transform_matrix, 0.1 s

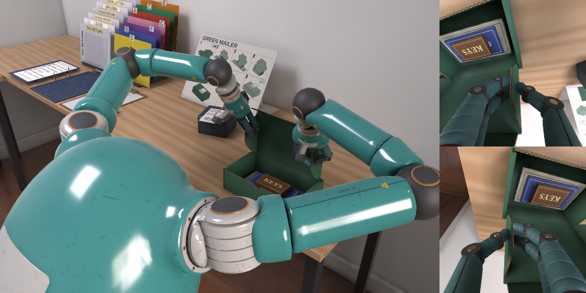R 547 -119 922, 45 13 -88, -27 96 0, 1, tips 0 -12 146, 12 7 147, -12 4 145. L 551 102 925, 46 -12 -88, 27 96 1, 1, tips 0 13 146, 12 -7 148, -12 -4 146. Base. Camera -267 -553 1487, 62 60 -51, 69 -72 0
right matrix: -0.852 -0.266 0.452 0.547 -0.232 0.964 0.128 -0.119 -0.470 0.004 -0.883 0.922; gripper: 0.001; thumb: 0.000 -0.012 0.146; index: 0.012 0.007 0.147; middle: -0.012 0.004 0.145
left matrix: -0.848 0.272 0.455 0.551 0.244 0.962 -0.122 0.102 -0.471 0.008 -0.882 0.925; gripper: 0.001; thumb: 0.000 0.013 0.146; index: 0.012 -0.007 0.148; middle: -0.012 -0.004 0.146
base: 0.000 0.000 0.000

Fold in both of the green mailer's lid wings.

right matrix: -0.839 -0.324 0.437 0.543 -0.286 0.946 0.151 -0.099 -0.463 0.001 -0.887 0.922; gripper: 0.005; thumb: 0.000 -0.013 0.145; index: 0.012 0.009 0.146; middle: -0.012 0.008 0.146
left matrix: -0.831 0.330 0.447 0.548 0.295 0.944 -0.149 0.081 -0.471 0.008 -0.882 0.926; gripper: 0.004; thumb: 0.000 0.014 0.145; index: 0.012 -0.009 0.147; middle: -0.012 -0.010 0.147
